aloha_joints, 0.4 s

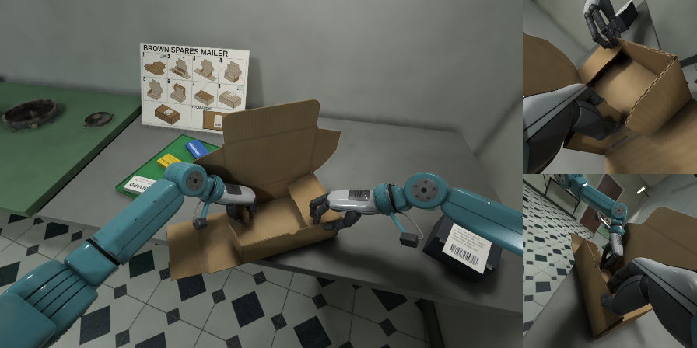R joints 53 51 -65 94 104 -40 -46, 484 -153 872, 2 29 -96, 42 87 27, 11, tips 18 43 120, 20 66 127, 5 72 124. L joints 46 14 -43 72 57 -61 -38, 546 47 818, 6 -3 -100, -40 92 -5, 0, tips 18 -39 124, 21 -54 125, 5 -50 123. Torso joints 320. Base. Head 0 45. Camera 144 0 1379, 71 0 -70, 0 -100 0
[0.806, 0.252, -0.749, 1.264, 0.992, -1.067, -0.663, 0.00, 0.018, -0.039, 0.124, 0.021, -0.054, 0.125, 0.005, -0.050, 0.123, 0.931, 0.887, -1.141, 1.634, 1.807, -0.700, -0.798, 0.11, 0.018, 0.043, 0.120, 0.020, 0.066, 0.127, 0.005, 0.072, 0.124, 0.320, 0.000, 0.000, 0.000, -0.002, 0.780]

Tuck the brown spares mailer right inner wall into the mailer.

[0.798, 0.243, -0.756, 1.232, 0.997, -1.054, -0.689, 0.00, 0.017, -0.050, 0.120, 0.020, -0.046, 0.122, 0.004, -0.049, 0.123, 0.948, 0.760, -1.059, 1.406, 1.970, -0.914, -1.181, 0.10, 0.015, 0.039, 0.122, 0.021, 0.066, 0.124, 0.005, 0.065, 0.125, 0.320, 0.000, 0.000, 0.000, 0.000, 0.780]
